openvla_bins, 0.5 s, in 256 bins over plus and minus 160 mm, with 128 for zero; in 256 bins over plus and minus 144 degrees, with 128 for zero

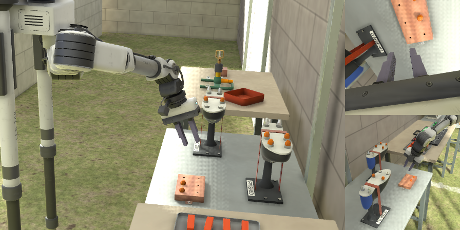R 56 75 1491, 35 91 24, -91 26 32, 29. Base. Camera 1390, 5 -94 -32

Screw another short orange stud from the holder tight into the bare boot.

115 183 124 127 96 136 67 128 128 128
